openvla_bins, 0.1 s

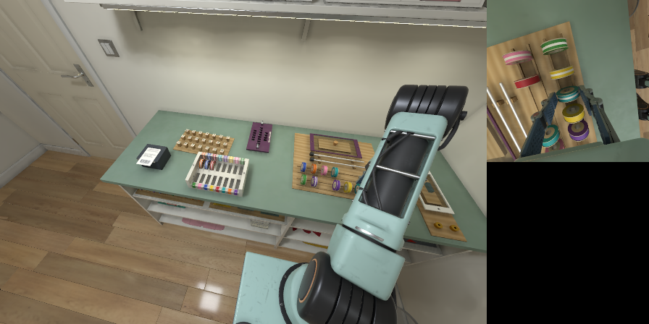R 553 117 815, 1 61 79, -21 78 -60, 54. Base. Camera 1563, 0 -63 -78

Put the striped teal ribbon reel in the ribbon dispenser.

128 128 128 128 128 128 25 128 128 128
